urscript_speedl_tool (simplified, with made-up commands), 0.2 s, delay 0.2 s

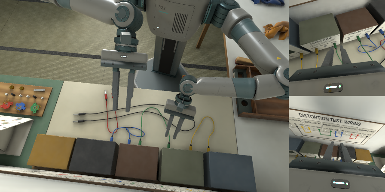R -66 502 188, -9 58 -81, -99 0 11, 28. L 130 819 168, -20 76 -61, -96 -3 28, 28. Camera 925, 1 91 41, 100 -1 0

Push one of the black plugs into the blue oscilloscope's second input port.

right: speedl(in_tool([0.000, 0.000, 0.000, 0.00, 0.00, 0.00]), a=5)
right: rq_move(200)
left: speedl(in_tool([0.050, 0.248, 0.044, -0.76, 0.00, 0.76]), a=5)
left: rq_move(200)
